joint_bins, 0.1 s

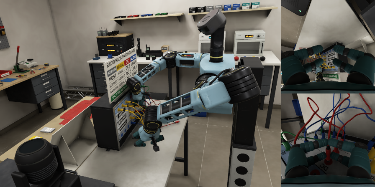R joints 96 6 -114 69 83 -100 -31, 535 -133 996, 7 -59 -81, -2 81 -59, 0, tips 19 -6 109, 19 7 109, -19 12 108, -19 -11 108. L joints 44 131 -66 134 -43 42 22, 315 364 1045, 34 -43 -84, 79 61 1, 21, tips 19 18 109, 19 -19 109, -19 -19 109, -19 19 109. Torso joints 762. Base. Camera 15 1094 1607, 36 -85 -38, -93 -36 -8

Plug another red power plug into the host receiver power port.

128 128 128 128 128 128 128 1 128 128 128 128 128 128 128 128 128 128 128 128 128 128 128 128 128 128 128 47 128 128 128 128 128 128 128 128 128 128 128 128 128 128 128 128
